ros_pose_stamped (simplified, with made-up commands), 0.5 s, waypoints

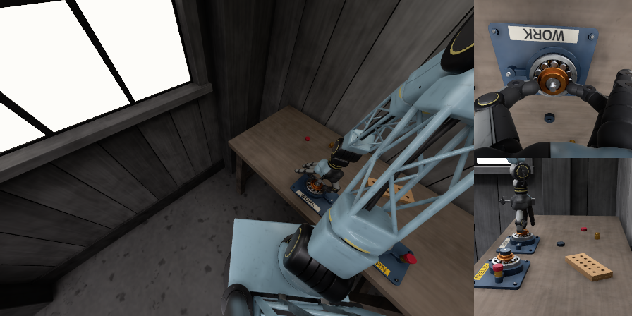R 429 -185 933, -1 -1 -100, 72 70 -1, 48, tips 0 -37 159, 30 118 163, 0 35 160, -30 112 167. Base. Camera 13 210 1689, 58 5 -81, 9 -100 0
pose: {position: {x: 0.4290, y: -0.1850, z: 0.9328}, orientation: {x: -0.389, y: -0.921, z: 0.006, w: 0.002}}
gripper: {position: 0.0480}
thumb: {thumb_x: 0.0000, thumb_y: -0.0366, thumb_z: 0.1585}
index: {index_x: 0.0303, index_y: 0.1184, index_z: 0.1626}
middle: {middle_x: 0.0000, middle_y: 0.0346, middle_z: 0.1605}
ring: {ring_x: -0.0303, ring_y: 0.1121, ring_z: 0.1667}
base: {forward: 0.0000, left: 0.0000, turn_left: 0.000}

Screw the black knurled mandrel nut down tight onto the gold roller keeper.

pose: {position: {x: 0.4292, y: -0.1852, z: 0.9619}, orientation: {x: -0.389, y: -0.921, z: 0.006, w: 0.002}}
gripper: {position: 0.0482}
thumb: {thumb_x: 0.0000, thumb_y: -0.0366, thumb_z: 0.1575}
index: {index_x: 0.0303, index_y: 0.1253, index_z: 0.1571}
middle: {middle_x: 0.0000, middle_y: 0.0351, middle_z: 0.1604}
ring: {ring_x: -0.0303, ring_y: 0.1247, ring_z: 0.1571}
